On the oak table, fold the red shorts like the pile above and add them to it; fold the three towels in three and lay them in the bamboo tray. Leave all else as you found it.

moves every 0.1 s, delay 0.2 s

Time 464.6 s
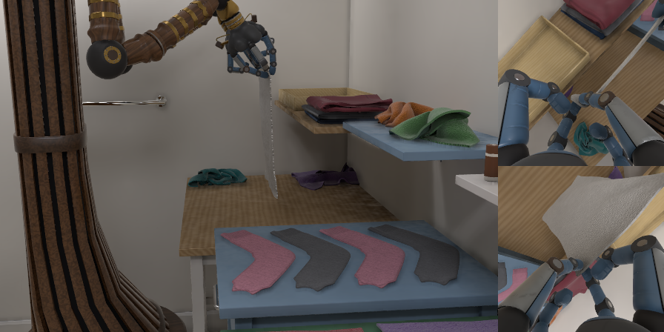C512 R514518711551583523584446508001t500493677i534500632m499514680r466500633e403505638 L509517769555581481496479402001t500508677i534500632m499487680r466500632e378508780

hold
hold
hold
hold
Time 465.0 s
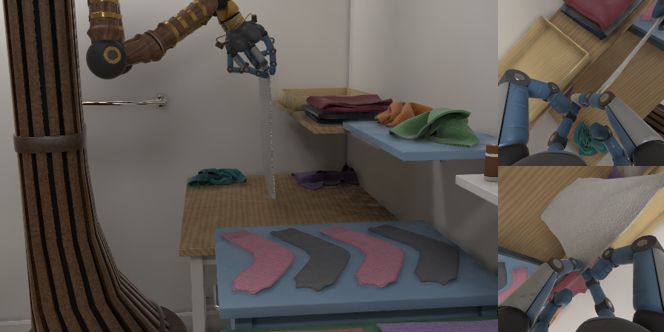C512 R514518711551583523584446508001t500493677i534500632m499514680r466500633e403505638 L509517768555581481496479402001t500508677i534500632m499487680r466500632e378508780

hold
hold
hold
hold
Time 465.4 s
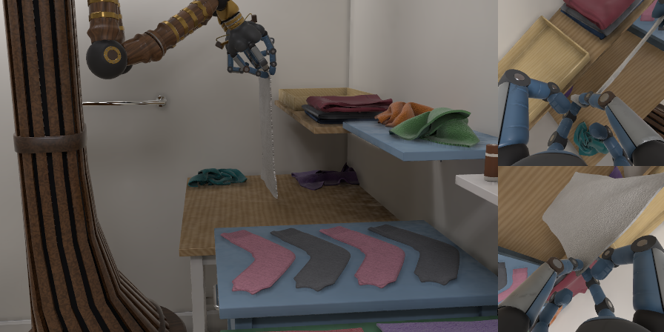C512 R514518711551583523584446508001t500493677i534500632m499514680r466500633e403505638 L509517768555581481496479402001t500508677i534500632m499487680r466500632e378508780

hold
hold
hold
hold
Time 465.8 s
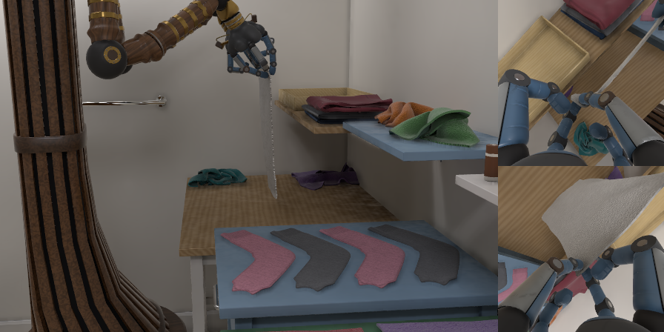C512 R514518711551583523584446508001t500493677i534500632m499514680r466500633e403505638 L509517768555581481496479402001t500508677i534500632m499487680r466500632e378508780

hold
hold
hold
hold
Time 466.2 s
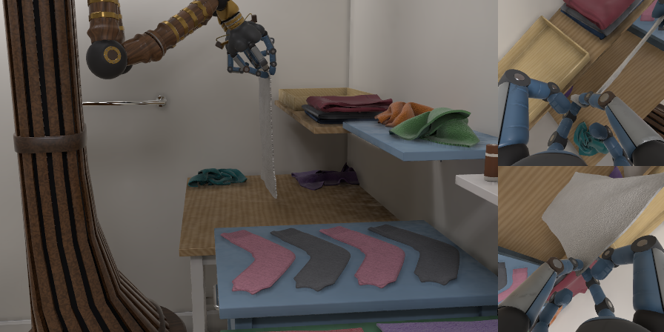C512 R514518711551583523584446508001t500493677i534500632m499514680r466500633e403505638 L509517768555581481496479402001t500508677i534500632m499487680r466500632e378508780

hold
hold
hold
hold
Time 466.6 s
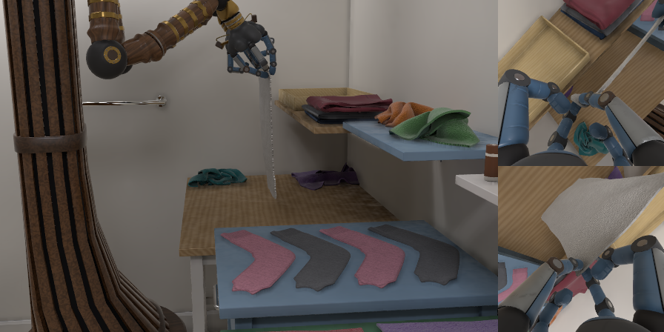C512 R514518711551583523584446508001t500493677i534500632m499514680r466500633e403505638 L509517768555581481496479402001t500508677i534500632m499487680r466500632e378508780

hold
hold
hold
hold
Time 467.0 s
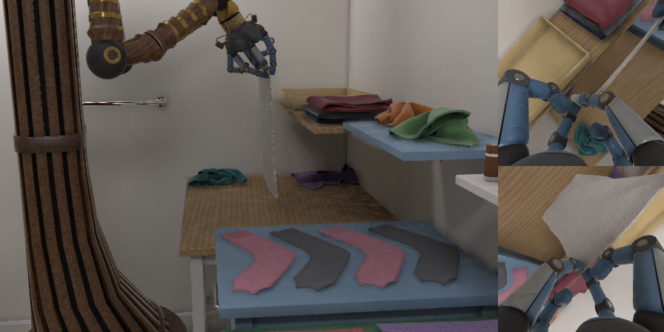C512 R514518711551583523584446508001t500493677i534500632m499514680r466500633e403505638 L509517768555581481496479402001t500508677i534500632m499487680r466500632e378508780

hold
hold
hold
hold
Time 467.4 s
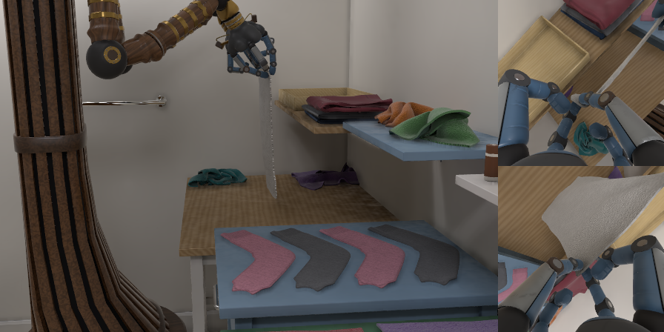C512 R514518711551583523584446508001t500493677i534500632m499514680r466500633e403505638 L509517768555581481496479402001t500508677i534500632m499487680r466500632e378508780

hold
hold
hold
hold
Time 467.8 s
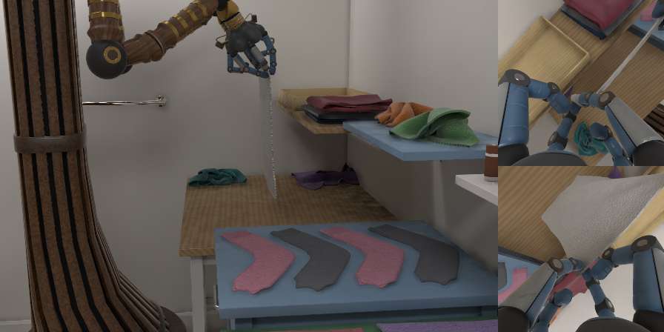C512 R514518711551583523584446508001t500493677i534500632m499514680r466500633e403505638 L509517768555581481496479402001t500508677i534500632m499487680r466500632e378508780

hold
hold
hold
hold
hold
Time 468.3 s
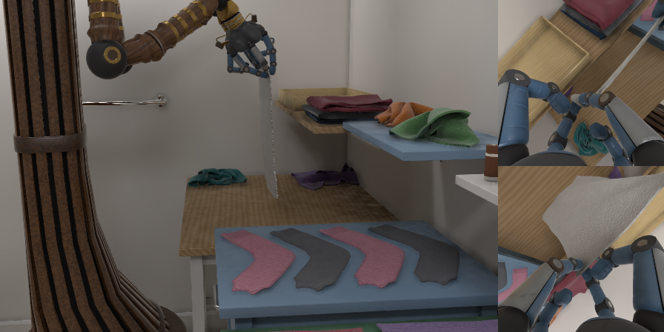C512 R514518711551583523584446508001t500493677i534500632m499514680r466500633e403505638 L509517768555581481496479402001t500508677i534500632m499487680r466500632e378508780

hold
hold
hold
hold
hold
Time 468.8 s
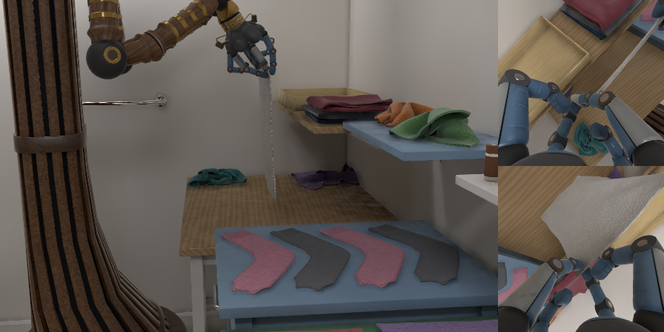C512 R514518711551583523584446508001t500493677i534500632m499514680r466500633e403505638 L509517768555581481496479402001t500508677i534500632m499487680r466500632e378508780

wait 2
L499500501
R501502500500500499500 L501502501501500499500
R504506501e503500497 L504505501
R508511501500500498500e503500498 L508510501500500498500
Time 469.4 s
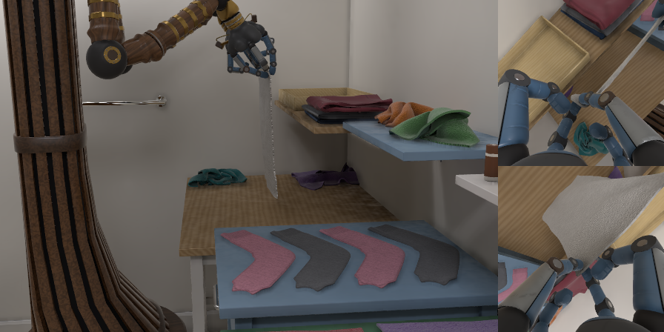C512 R514518711551583523584446508001t500493677i534500632m499514680r466500633e403505638 L509517769555581481496479402001t500508677i534500632m499487680r466500632e378508780

R511514501e501500500 L511514502
R511516501500500498500e500500502 L511516502500500498500
R511516502500500498500e500501503 L511516502
R512517502e501501505 L511518502
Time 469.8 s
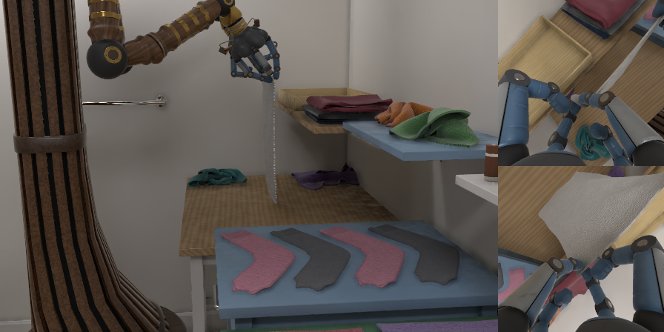C512 R519524712553582523582444508001t500493677i534500632m499514680r466500633e404505637 L514523769557580481496480402001t500508677i534500632m499487680r466500632e378508780

R512518501e502501507 L512518502500500499500
R510519501 L510519501
R507519501 L507519501
R500518500 L500518501500500500500
